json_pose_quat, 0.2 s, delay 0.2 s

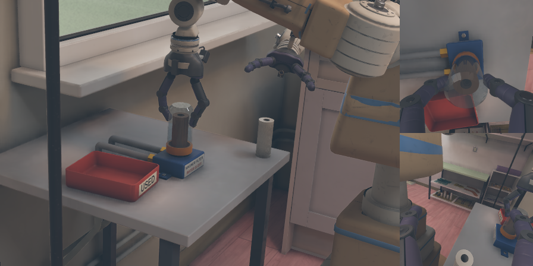R 327 -105 195, -33 94 -11, 92 34 18, 126, tips 0 -74 146, 0 74 147. L 459 97 121, 0 0 -100, -100 1 0, 45, tips 0 31 145, 0 -31 146. Base. Camera -257 1225 585, 48 -81 -35, -85 -53 6
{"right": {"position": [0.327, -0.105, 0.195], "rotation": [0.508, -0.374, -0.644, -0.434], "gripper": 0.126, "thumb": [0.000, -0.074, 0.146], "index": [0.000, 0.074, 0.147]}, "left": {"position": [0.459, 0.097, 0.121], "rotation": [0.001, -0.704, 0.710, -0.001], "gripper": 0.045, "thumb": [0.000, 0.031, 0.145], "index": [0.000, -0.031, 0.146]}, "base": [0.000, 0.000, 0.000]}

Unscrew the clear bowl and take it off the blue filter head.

{"left": {"position": [0.459, 0.097, 0.120], "rotation": [0.002, -0.700, 0.714, 0.000], "gripper": 0.041, "thumb": [0.000, 0.032, 0.145], "index": [0.000, -0.032, 0.146]}}
